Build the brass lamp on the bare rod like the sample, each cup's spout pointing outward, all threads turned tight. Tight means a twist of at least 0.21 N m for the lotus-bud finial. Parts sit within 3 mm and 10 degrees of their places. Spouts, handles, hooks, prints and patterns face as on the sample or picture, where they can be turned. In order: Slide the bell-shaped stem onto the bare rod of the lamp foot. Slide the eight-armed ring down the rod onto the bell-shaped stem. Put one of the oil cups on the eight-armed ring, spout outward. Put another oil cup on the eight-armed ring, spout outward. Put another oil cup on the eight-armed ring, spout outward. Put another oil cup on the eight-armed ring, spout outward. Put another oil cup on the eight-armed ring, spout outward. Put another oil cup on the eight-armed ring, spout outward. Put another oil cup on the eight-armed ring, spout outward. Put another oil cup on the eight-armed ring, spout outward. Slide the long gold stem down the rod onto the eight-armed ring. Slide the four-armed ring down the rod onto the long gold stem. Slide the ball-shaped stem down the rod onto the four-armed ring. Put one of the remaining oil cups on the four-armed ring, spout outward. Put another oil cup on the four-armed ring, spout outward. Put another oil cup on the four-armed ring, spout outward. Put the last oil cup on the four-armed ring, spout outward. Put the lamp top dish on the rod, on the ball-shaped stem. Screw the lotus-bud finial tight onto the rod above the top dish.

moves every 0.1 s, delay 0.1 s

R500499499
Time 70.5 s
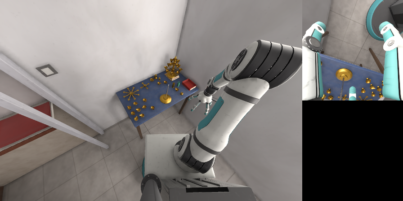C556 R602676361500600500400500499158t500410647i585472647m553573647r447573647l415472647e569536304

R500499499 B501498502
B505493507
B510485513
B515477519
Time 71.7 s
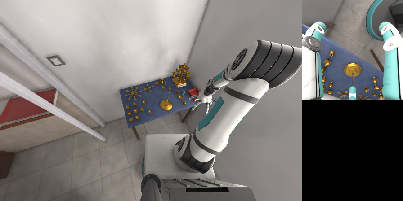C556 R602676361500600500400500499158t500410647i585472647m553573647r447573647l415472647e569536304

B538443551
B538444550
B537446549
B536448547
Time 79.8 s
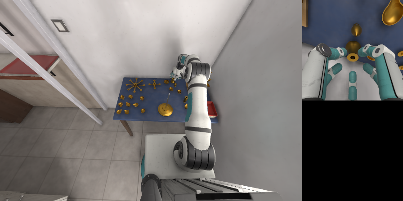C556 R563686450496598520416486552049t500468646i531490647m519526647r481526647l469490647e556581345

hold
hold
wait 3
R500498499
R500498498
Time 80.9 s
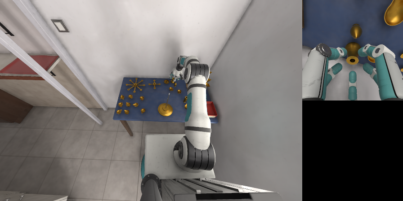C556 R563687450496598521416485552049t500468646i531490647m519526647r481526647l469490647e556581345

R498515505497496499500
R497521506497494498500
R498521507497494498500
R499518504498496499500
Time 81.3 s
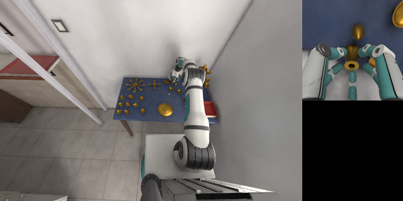C556 R562695453497599515412490546049t500468646i531490647m519526647r481526647l469490647e555594349

R499513502
R500506500
hold
hold
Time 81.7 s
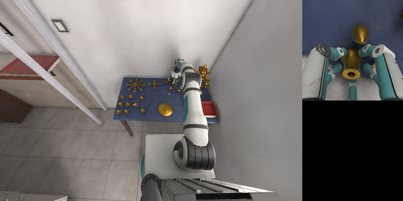C556 R562699453497599515411490545049t500468646i531490647m519526647r481526647l469490647e555598350

hold
Rt500503500i497501500m498497500r502497500l503501500
Rt500504500i495502500m497496500r503496500l505502500
Rt500504500m497496500r503496500
Rt500504500i500500499m497496500r503496500l502501500
Rt500499500i500500499m497496500r500499500l500500499
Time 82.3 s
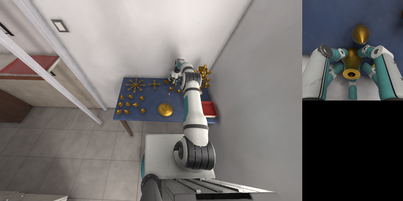C556 R562699453497599515411490545041t500471647i529491647m516523647r483523647l472491647e555598350

Rt500503499i494502498m498496498r503496498l506502498
Rt500510495i484505493m492489493r509488493l515505493
Rt500517492i476507489m487482488r514481488l524507488
Rt500519491i474508486m485480486r515479486l526508486
hold
Rt500517492i475507487l525506486
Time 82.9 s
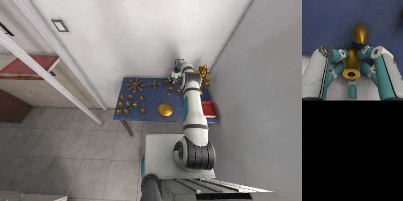C556 R562699453497599515411490545036t500473646i527492646m515520646r484521646l474492646e555598350

Rr515480486
Ri475506487
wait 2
R500492499500499500500
R500484498
R499473494501498500500
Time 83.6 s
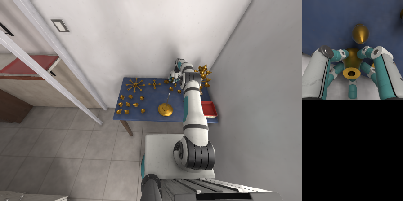C556 R562697453497599514411490544036t500473646i527492646m515520646r485521646l474492646e555596349

R497465487501496500500
R494460478500495500500
R492460470499494500500
R490462464499493500500
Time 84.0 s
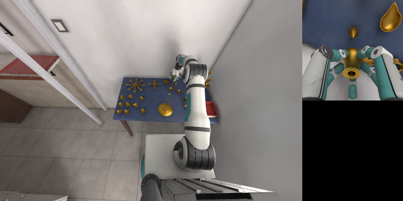C556 R559681444496599514408490538036t500473646i527492646m515520646r485521646l474492646e554575343

R489464461500493500500t500518491i475505487m484482487r514481488l525505487
R488466459500494500500
R487467459499494500500
R487469458499493500500
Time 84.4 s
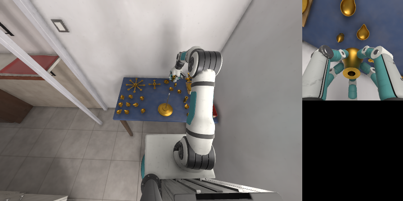C556 R554667427494599514405490529036t500473646i527492646m515520646r485521646l474492646e551554330

R488469458499493500500
R489469458499494500500
R488468458499494500500
R488469458499493500500
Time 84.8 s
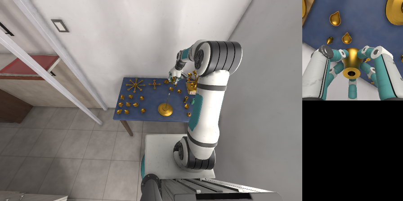C556 R548654409493599513402491519036t500473646i527492646m515520646r485521646l474492646e549539314

R488469458499493500500
R488469459499493500500
R488468459499493501500
R488468458499493501500i475504488m483483487l526504487
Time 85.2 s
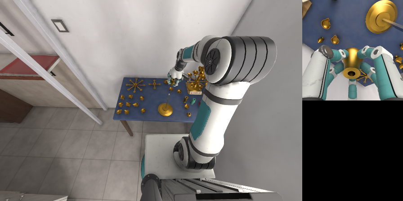C556 R543641391492599512401491509036t500473646i527492646m515520646r485521646l474492646e547529295

R488469458500494500500
R488469459500494500500
R489470460499493500500
R490476464499494500500
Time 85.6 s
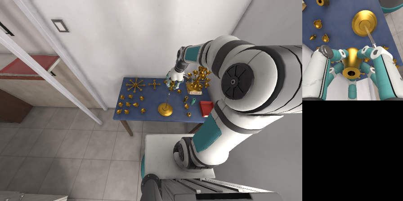C556 R537629373491599511400491499036t500472646i526492646m514520646r485520646l474491646e546523274

R492484470499496500500
R495495480499497501500
R498503490500498501500i475503487r515482488l526505486
R500503496500499500500
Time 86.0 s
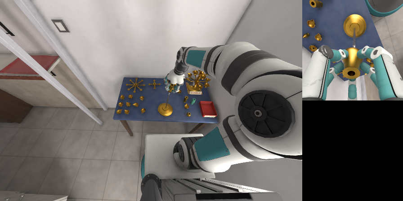C556 R534627364490599511401490494036t500472646i526492646m514520646r485520646l474491646e546523265

hold
hold
R501504499499500499500
R500510499498500498500
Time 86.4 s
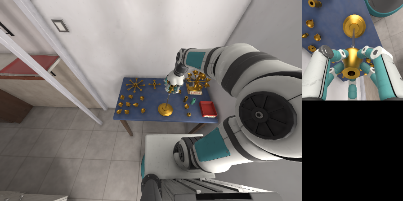C556 R534628363491599510401491494036t500472646i526492646m514520646r485520646l474491646e546523265

R499515499498500498500
R500516499498500499500t500519490i474502487
R501515499499500499500
R501515499
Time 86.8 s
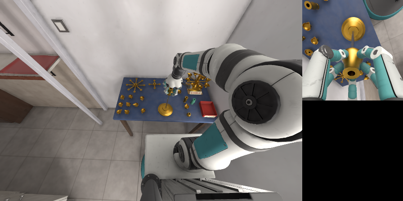C556 R534635363493600507400494494036t500472646i526492646m514520646r485520646l474491646e546523270

R501516499
R501517499
R501515498
R502511498
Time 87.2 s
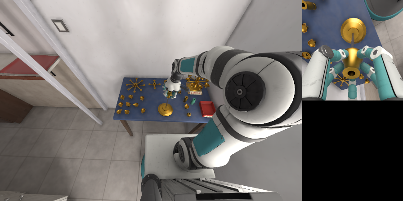C556 R534643363493600507400494494036t500472646i526492646m514520646r485520646l474491646e545523275

R502505498
hold
hold
hold
R502503499499500502500t500517491i476500488m485485488r514484489l525504487
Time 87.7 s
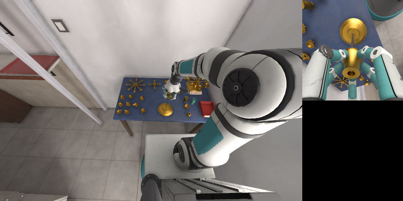C556 R534645363493600507400494494036t500473646i526492646m514520646r485521646l474492646e545524276

R503510499498500505500t500516492i478500489m486486489r514485490l523503488
R505514500496499509500t500515492i479500490m486487490r513486491l522503489
R506515500494499513500t500515493i480499491m487488491r512487492
R508516500494499516500t500514493l521502490
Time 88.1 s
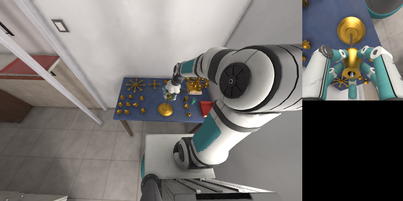C556 R534650364483599503402484494036t500473645i526492646m515520646r485522646l474493646e547525284

R509517500496499518500t500513494i480499491l521500490
R509517500497500519500i481500492l520499491
R509518499498500518500i486506493m488484490r512484490
R507524499500500513500t500510495i488508494
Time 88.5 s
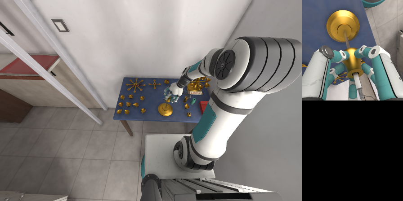C556 R536658364459591496409459495037t500476644i521487645m514524647r484523648l474494646e552529297

R505532499500501508500t500509496i490509494l520498491
R504538499
R504541499t500508497i491510495m489481488
R504539499
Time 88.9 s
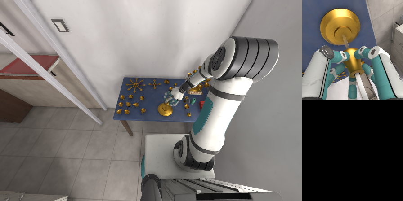C556 R536673364451587496413451495038t500477644i521489645m514525648r483524648l475494646e556537310

R505533499
R505523498t499506498i491509495m488479488r514483489
R505514498
R505510498t499505498i492509495m489478487l518499492
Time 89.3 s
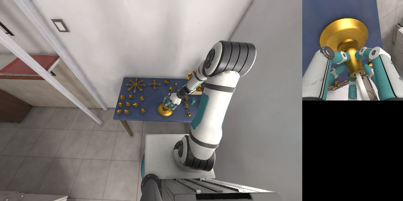C556 R536686364451587496413451495039t500478644i522491645m515527648r483524648l476494646e558543318

R504509499t499504498i492509495r515482488l516501493
R504506499t499503498i492510495l514505493
Rt499503499m488477487l513506494
Rt499503499i492511495l512507494
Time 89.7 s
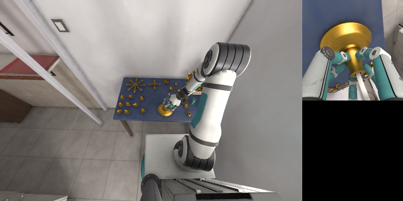C556 R536689364451587497413451495039t500479643i523492645m516527648r483525648l478491645e558544320

Rt499502499m488476486
R503501499i493506497m491481491r511486492l509506496
Rt500501500i498502499m497493498r504495498l503502499
Rt500499500i500499500m500501500r499500500l500499500
Rl499499500
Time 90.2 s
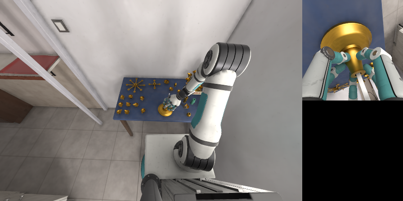C556 R537690364451587497413451495041t500479643i523493645m516529649r482527649l478492645e558545320

R501500499t500498500i501498500m500500499r500500499
Rt500498500i502499500m500499499r500500499l498499500
Rt500496500i504498500m501501499r499501499l497499500
Rt500491502i507498501m504503499r497504499l492498501
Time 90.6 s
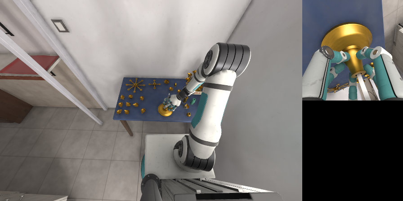C556 R537690364450587496413450495045t500477643i525492645m517530648r481528648l476490645e558545320

Rt500487503i511497501m506504498r495506499l489498501
Rt500487502i511497501m506503499r495506499l488498501
Rt500491502r497503500l491498501
Rt500495501r499501500
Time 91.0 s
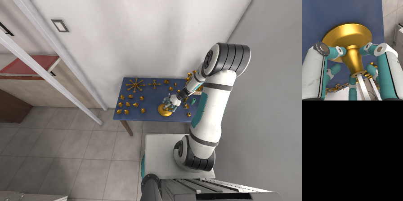C556 R537690364450587496414450495064t500462646i537488646m523534647r476533647l464488646e558545320

Ri502499500m501500500
R503495499
R505490499t500499500
R506489499
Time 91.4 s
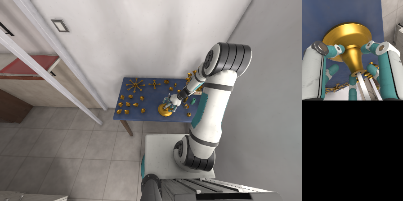C556 R538688364450587496414450495066t500460647i539487647m524534647r476533647l462487647e559544319

R506490500
R504494500
hold
hold
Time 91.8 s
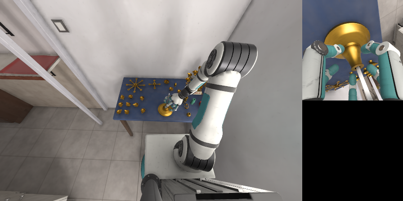C556 R539686364450587496414450495066t500459647i539487647m524534647r476533647l462487647e559542317

Ri501500500l499500500
Rt500493502i510497502m504505502r496505502l489497502
Rt500480504i530490503m513518504r486518504l464489502
Rt500465503i559481492m523531502r477531502l448483496
Rt500461498i556482486m523531498r477531498l446482486
